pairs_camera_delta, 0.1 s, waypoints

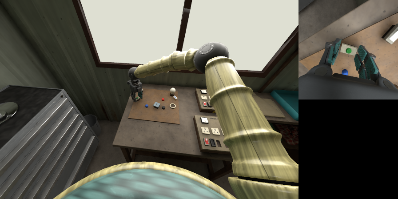R -102 -17 932, 0 70 71, 77 -45 45, 51. Base. Camera 692, 0 -71 -71

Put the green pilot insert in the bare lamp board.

position x=+0 y=+0 z=-1 rotation rx=-0.2 ry=-0.3 rz=-0.3 grip=-19 | base forward=+0 left=+0 turn_left=+0.0
